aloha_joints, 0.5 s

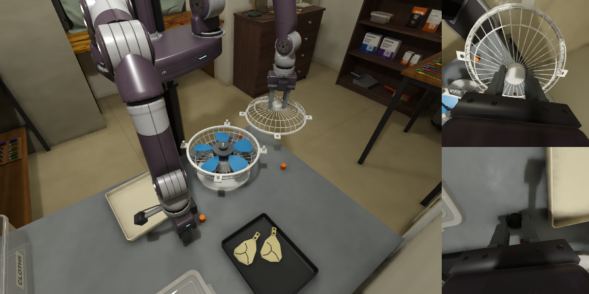R joints 18 68 20 71 0 21 -96, 474 -324 13, -1 0 -100, -98 21 1, 29. L joints 6 22 48 93 1 18 -59, 393 221 147, -1 0 -100, 79 61 -1, 41. Torso joints 828. Base. Camera 783 -473 632, -52 52 -68, 71 70 -2
[0.102, 0.390, 0.836, 1.617, 0.012, 0.308, -1.023, 0.44, 0.317, 1.195, 0.353, 1.235, 0.007, 0.363, -1.679, 0.30, 0.828, 0.000, 0.000, 0.000]

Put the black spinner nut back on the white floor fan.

[0.102, 0.388, 0.836, 1.619, 0.012, 0.307, -1.025, 0.33, 0.307, 1.081, 0.369, 1.323, -0.001, 0.373, -1.780, 0.00, 0.828, 0.000, 0.000, 0.000]
